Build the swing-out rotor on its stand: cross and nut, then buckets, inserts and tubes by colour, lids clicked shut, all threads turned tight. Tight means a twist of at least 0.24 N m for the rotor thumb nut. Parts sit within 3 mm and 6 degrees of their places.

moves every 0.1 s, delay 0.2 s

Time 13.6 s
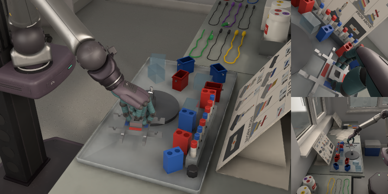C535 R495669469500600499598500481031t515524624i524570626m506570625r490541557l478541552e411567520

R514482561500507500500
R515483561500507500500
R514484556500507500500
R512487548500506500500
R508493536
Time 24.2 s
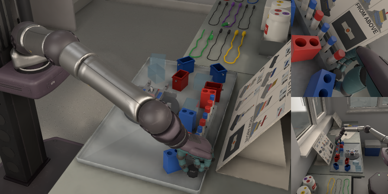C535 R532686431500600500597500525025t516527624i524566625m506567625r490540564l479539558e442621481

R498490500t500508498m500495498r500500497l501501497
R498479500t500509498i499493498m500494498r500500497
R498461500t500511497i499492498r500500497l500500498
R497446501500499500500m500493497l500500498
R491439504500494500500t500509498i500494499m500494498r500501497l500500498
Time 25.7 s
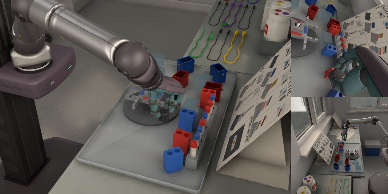C535 R511656461500600499572501570024t515526624i524565625m506566624r490543556l478541551e424591490

R487500574501475500500
R487500574500475500500
R488501573500475500500
R489504565500478500500
R490508554501482500500
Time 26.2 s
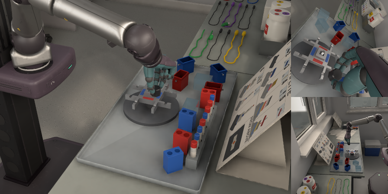C535 R507657491500600499542501591024t515526624i524565625m507566625r490543556l478541551e421582499

R493514536501489500500t502512497i499494499
R496518521501494500500t502511498i499495499m499494498
R498515509t502509498m499495498
hold
Ri499495499
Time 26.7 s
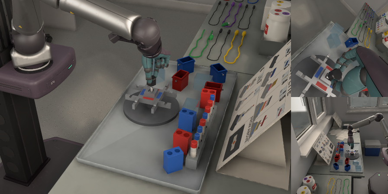C535 R504662506500600500526500596024t516526624i524565625m506566625r490543556l478541551e421581501

hold
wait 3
R499499499
hold
Rt500510498m500496499
hold
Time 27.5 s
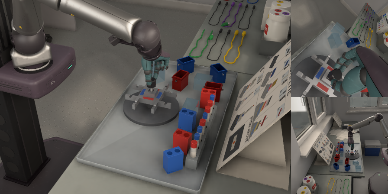C535 R504663506500600500527500596024t516526624i524565626m506565625r490543556l478541551e421581500

hold
R500501500500500502500
R500502501500500503500
R500504501500500503500
R500506501501500502500
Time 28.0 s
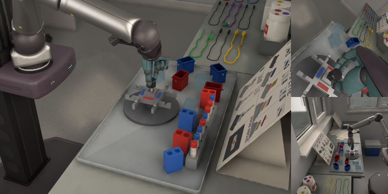C535 R504663506499600500527500596024t515526624i524565626m506566625r490543556l478541551e422581500

R499507501
R499508501
R499506500
hold
hold
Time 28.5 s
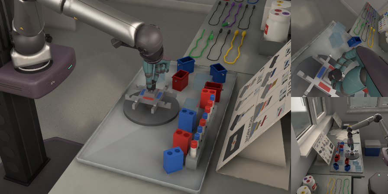C535 R505666506497600501527500596024t515526624i524565626m506566625r490543556l478541551e424583499

hold
R499500499499500498500t501517495i499491497m500491496r500500501
R498499499498504497500t502527491i498486496m500487495l500500501
R498499499498522497500t502528490i498485495m500486494
R498499499499542498500t502530489i497484495m500485494r500500499
R498499499499559499500t502526491i497486496m499486495l500500499
